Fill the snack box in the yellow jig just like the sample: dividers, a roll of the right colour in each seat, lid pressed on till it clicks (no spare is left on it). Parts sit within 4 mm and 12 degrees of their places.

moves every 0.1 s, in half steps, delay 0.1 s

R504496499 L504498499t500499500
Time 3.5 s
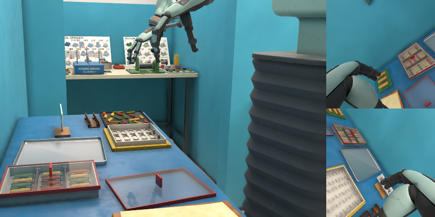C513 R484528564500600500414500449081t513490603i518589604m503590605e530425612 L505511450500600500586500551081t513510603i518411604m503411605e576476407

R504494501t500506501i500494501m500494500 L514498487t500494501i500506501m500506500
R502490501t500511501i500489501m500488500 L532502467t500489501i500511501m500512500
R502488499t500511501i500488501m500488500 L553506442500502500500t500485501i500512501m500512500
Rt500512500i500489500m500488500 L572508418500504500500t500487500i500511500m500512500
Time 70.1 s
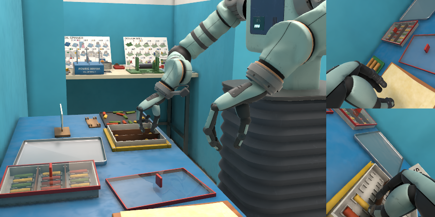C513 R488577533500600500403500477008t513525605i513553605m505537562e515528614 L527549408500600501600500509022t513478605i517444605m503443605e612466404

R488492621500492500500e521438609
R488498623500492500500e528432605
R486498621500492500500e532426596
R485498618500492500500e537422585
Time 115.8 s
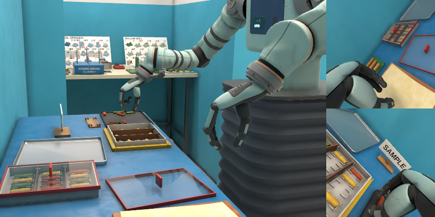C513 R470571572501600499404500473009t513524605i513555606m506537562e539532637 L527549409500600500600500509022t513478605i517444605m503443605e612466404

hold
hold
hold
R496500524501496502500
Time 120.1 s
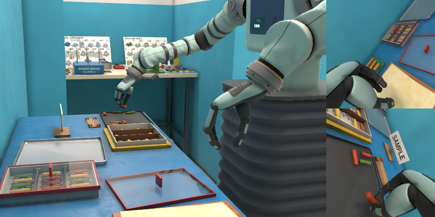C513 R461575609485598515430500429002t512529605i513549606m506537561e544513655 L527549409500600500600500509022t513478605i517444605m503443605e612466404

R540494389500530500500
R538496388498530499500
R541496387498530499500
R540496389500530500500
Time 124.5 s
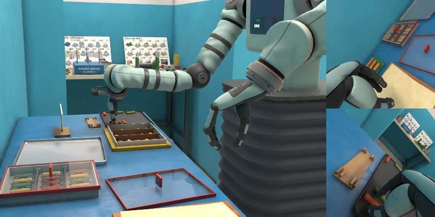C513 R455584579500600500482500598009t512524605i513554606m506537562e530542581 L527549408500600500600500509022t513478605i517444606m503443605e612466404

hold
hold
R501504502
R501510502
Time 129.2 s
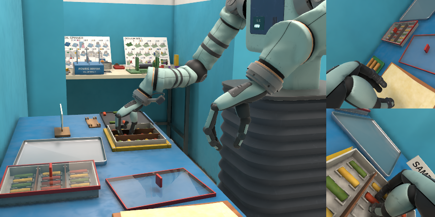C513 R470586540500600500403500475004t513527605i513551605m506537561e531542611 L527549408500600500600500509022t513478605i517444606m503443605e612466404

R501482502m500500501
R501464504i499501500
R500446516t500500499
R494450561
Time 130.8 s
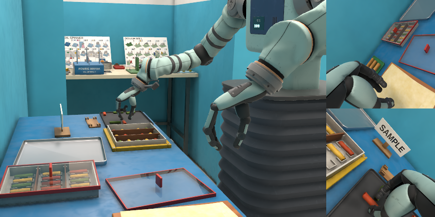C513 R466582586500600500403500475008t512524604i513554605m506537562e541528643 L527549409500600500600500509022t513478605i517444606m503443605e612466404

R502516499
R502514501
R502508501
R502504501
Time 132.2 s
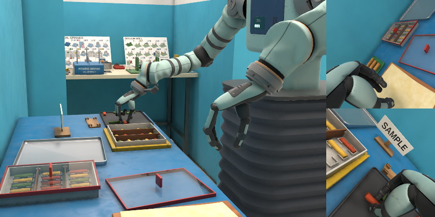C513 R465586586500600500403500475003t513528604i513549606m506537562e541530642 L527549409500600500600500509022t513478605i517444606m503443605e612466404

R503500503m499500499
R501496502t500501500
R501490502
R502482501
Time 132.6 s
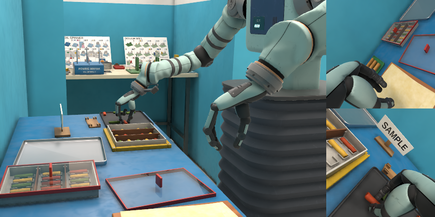C513 R465586586500600500403500475003t513527604i513549605m505537562e541530642 L527549409500600500600500509022t513478605i517444605m503443605e612466404

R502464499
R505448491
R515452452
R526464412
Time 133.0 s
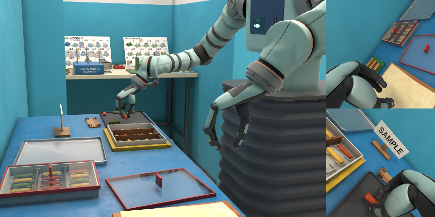C513 R465579585500600500403500475003t513527605i513549605m505537561e540527643 L527549409500600500600500509022t513478605i517444605m503443605e612466404

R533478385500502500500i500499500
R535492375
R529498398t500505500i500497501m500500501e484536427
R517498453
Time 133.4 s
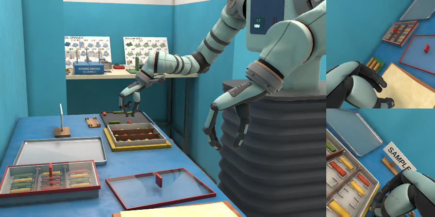C513 R472574562500600500403500476002t513528605i514547605m505537561e536537629 L527549409500600500600500509022t513478605i517444605m503443605e612466404

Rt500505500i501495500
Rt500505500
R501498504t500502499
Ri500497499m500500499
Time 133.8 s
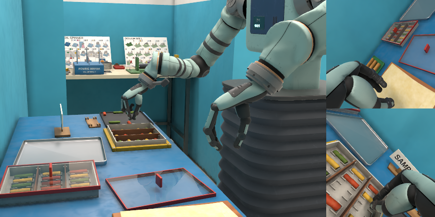C513 R474574555500600500403500476000t513533605i514544606m505537562e535538625 L527549409500600500600500509022t513478605i517444606m503443605e612466404

Rt500502499
R500496516t500501500i500499500
R497496536t500497500i500505500
R491498564500498500500t500493500i499510500m500500501
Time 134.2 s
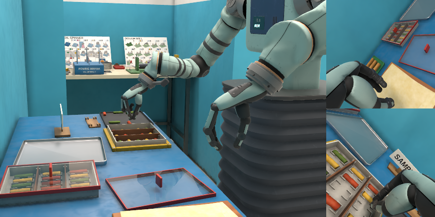C513 R473574557500600500403500476000t513533604i514543606m505537561e535538626 L527549408500600500600500509022t513478605i517444606m503443605e612466404

R487498588500496500500t500492500i499511500
R486506598i499508499
R487518596500496500500
R490530570
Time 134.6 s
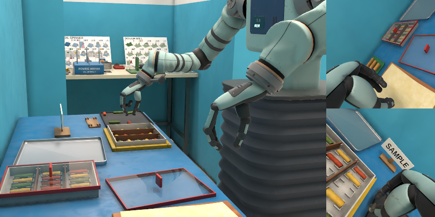C513 R471575573500600500403500474006t513526605i513552606m505537562e539531639 L527549409500600500600500509022t513478605i517444605m503443605e612466404

R498538532
R500528508
hold
R502498501499500502500
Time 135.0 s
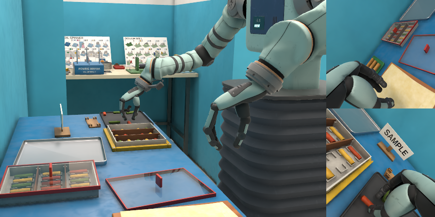C513 R469582583500600500404500473008t513525605i513554605m505537562e542529643 L527549409500600500600500509022t513478605i517444606m503443605e612466404

hold
hold
R501508502500504500500
R501516502500508500500
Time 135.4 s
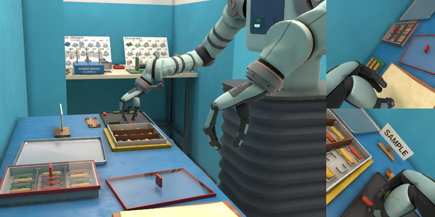C513 R469582583500600500404500473008t513525605i513554605m505537562e543529643 L527549409500600500600500509022t513478605i517444605m503443605e612466404

R502514501
R502508501500502500500
hold
hold
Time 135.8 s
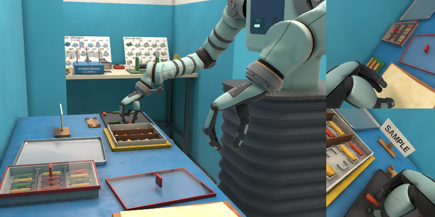C513 R469586583500600500403500476008t513525605i513554605m505537562e544531641 L527549409500600500600500509022t513478605i517444606m503443605e612466404

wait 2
Rt500505500i500496500
R502500501
Ri500495500
Rt500505500i501495500
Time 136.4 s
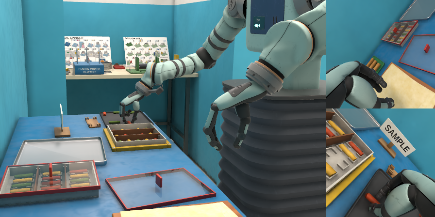C513 R469586583500600500403500476004t513528605i513551605m505537562e544531641 L527549409500600500600500509022t513478605i517444606m503443605e612466404

Rt500505500
Rt500501499i500498499
R501500502m500500499
R501498502
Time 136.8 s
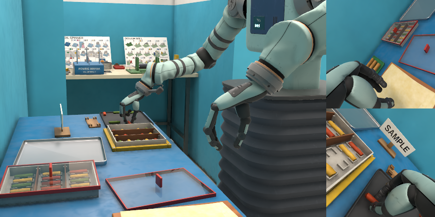C513 R469586583500600500403500476001t513529605i513550606m505537562e544531641 L527549409500600500600500509022t513478605i517444605m503443605e612466404

R502492501
R502488501m500499499
R502476501
R502456501
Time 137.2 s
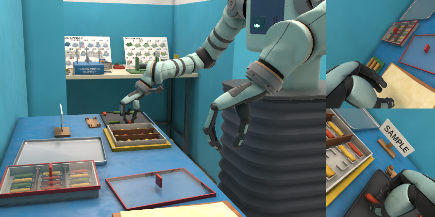C513 R469584583500600500403500476002t513529604i513549605m505537561e544531641 L527549409500600500600500509022t513478605i517444605m503443605e612466404

R506450477e483490502
R513456437
R519468404
R524484386
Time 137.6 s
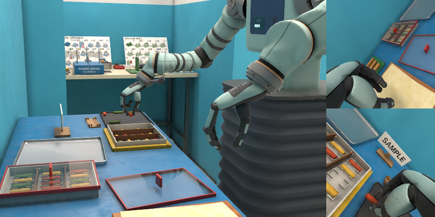C513 R471575574500600500403500476002t513529604i513549605m505536561e540531640 L527549409500600500600500509022t513478605i517444605m503443605e612466404

R526496379
R526504381
R521518404
R514536442498500499500e496514453
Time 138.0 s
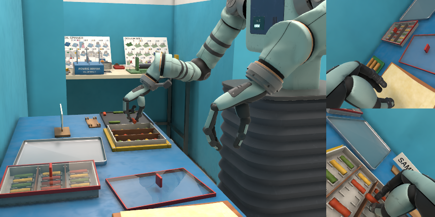C513 R476576547500600500403500476002t513529604i513549605m505536561e536541620 L527549408500600500600500509022t513478605i517444606m503443605e612466404

R507542475e499506481
R503534495e503502495
R503520503e502502501
hold
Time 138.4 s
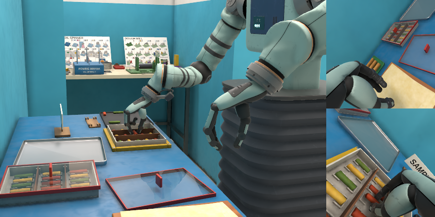C513 R477584542500600500403500477002t513529604i513549605m505536561e535543613 L527549409500600500600500509022t513478605i517444605m503443605e612466404

R501500502
hold
hold
R499502502500498500500t500501500i500499500
R499506504500494500500t499500500i500499500
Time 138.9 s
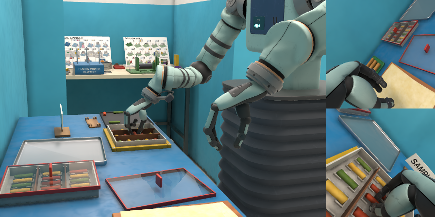C513 R477585542500600500403500476002t513529604i513549605m505536561e536543614 L527549408500600500600500509022t513478605i517444606m503443605e612466404

R501504502t500499500i500501500
R501500502t500498500i500502500
Rt500497500i499503500
R501496502
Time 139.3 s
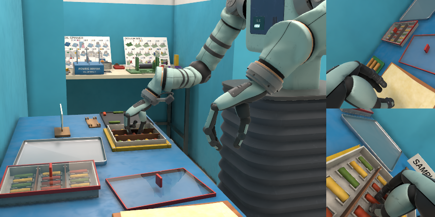C513 R477586542500600500403500474004t513527604i513550605m505536561e535543614 L527549408500600500600500509022t513478605i517444606m503443605e612466404

R501490502i499503500m500500501
R501484502
R501466504i500502500
R499450512500502500500
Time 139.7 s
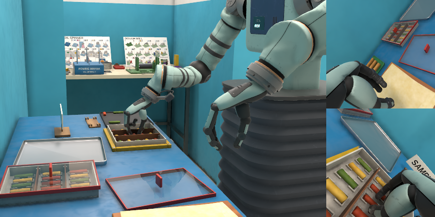C513 R477583542500600500403500474007t512525604i513553605m505536562e535543614 L527549408500600500600500509022t513478605i517444606m503443605e612466404

R495452548500510500500
R490462591500522500500e519488553
R488478617500538500500e531490556
R487492625502550501500t500499500e542498544
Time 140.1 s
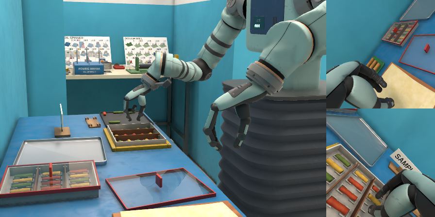C513 R475574555500600499401500486007t512525604i513553605m505536562e537541621 L527549408500600500600500509022t513478605i517444605m503443605e612466404

R487498627502556501500e543504532
R485500624502558501500e541504525
R485500624502558501500e536502520
R487498627502558501500e531500516
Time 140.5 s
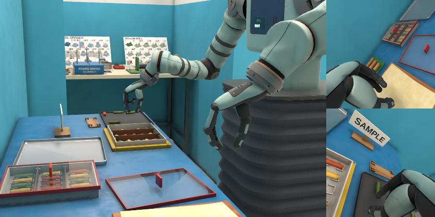C513 R472574583500600499404500527008t512524604i513553605m505536562e546541629 L527549409500600500600500509022t513478605i517444605m503443605e612466404

R489500627502558501500e524502512
R487500627502556501500e516502509
R485504626502554501500e509500506
R489512619502552501500e502496507
